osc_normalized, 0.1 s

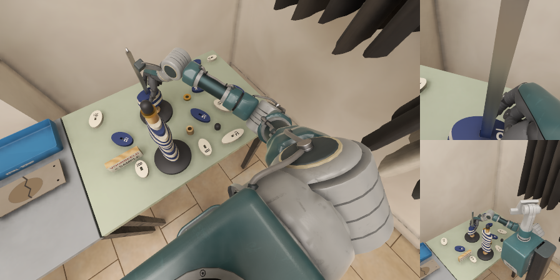R 635 -104 133, 4 48 -88, 100 -7 1, 35, tips 16 12 124, 15 79 126, 7 45 63, -10 43 56, -22 42 51. Base. Head -34 63. Camera 106 -39 654, 37 -25 -89, -57 -82 0

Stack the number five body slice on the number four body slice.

[0.000, 0.000, 0.000, 0.000, 0.000, 0.000, 0.15, -0.004, 0.007, 0.000, 0.000, 0.000, 0.000, 0.000, 0.000, 0.013, 0.000, -0.004, 0.016, 0.003, -0.004, 0.013, 0.000, 0.000, 0.000, 0.000, 0.000]
